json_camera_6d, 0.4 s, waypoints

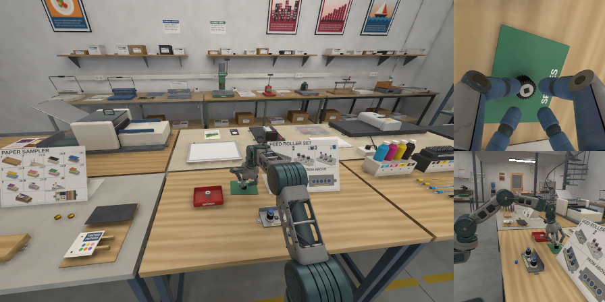R 105 176 996, -10 66 75, 49 -62 61, 38, tips 0 -28 157, 29 0 157, 0 29 157, -28 0 157. Base. Camera 702, 0 -87 -49
{"arm": {"position": [0.105, 0.176, 0.996], "rotation": [-0.868, -0.425, 0.258, 0.487, -0.624, 0.612], "gripper": 0.038, "thumb": [0.000, -0.028, 0.157], "index": [0.029, 0.000, 0.157], "middle": [0.000, 0.029, 0.157], "ring": [-0.028, 0.000, 0.157]}, "base": [0.000, 0.000, 0.000]}

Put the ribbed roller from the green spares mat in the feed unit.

{"arm": {"position": [0.106, 0.178, 0.997], "rotation": [-0.868, -0.425, 0.258, 0.487, -0.625, 0.610], "gripper": 0.037, "thumb": [0.000, -0.028, 0.157], "index": [0.029, 0.000, 0.157], "middle": [0.000, 0.028, 0.157], "ring": [-0.028, 0.000, 0.157]}, "base": [0.000, 0.000, 0.000]}
